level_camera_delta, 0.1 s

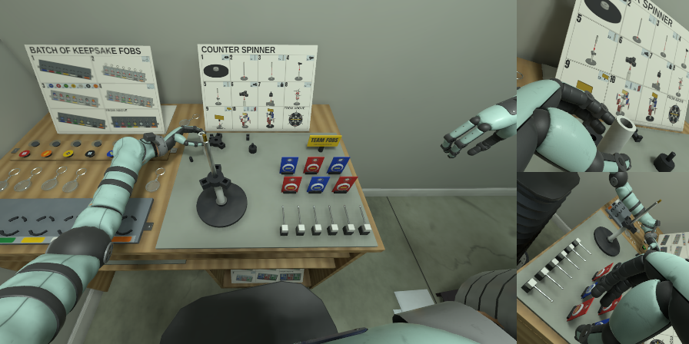R 401 280 272, 0 100 0, -100 0 -2, 30, tips 13 18 104, 20 61 105, 5 61 105. L -183 465 495, 96 28 1, 1 -1 -100, 32, tips 12 -17 105, 20 -62 106, 5 -62 106. Base. Head -10 48. Camera 552, 1 79 61, 100 -1 0

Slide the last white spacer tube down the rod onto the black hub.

R500500500500500500499t500499500i500500500m500500500 L501499499500500500492t500494500i500508500m500506500 B500500500
